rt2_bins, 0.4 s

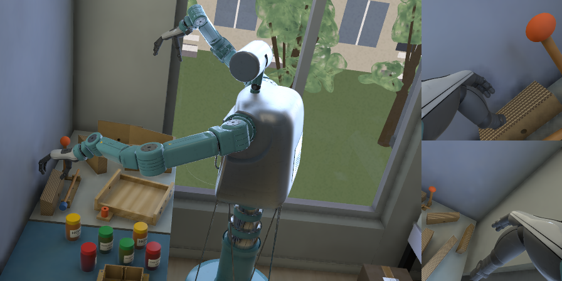R 506 -158 1270, 0 0 -100, 100 0 0, 96, tips 15 -12 123, 21 106 124, 4 106 125. L 702 389 903, 30 13 -95, -87 -37 -32, 53, tips 15 -13 124, 21 -81 125, 4 -81 125. Base. Camera -229 1707 1941, 22 -86 -46, -94 -32 14

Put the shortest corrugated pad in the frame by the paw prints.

0 128 128 128 128 128 128 0 128 128 128 128 128 128 128 128 128 129 128 121 128 128 128 114 128 128 128 128 128 128 128 128 128 128 128 128
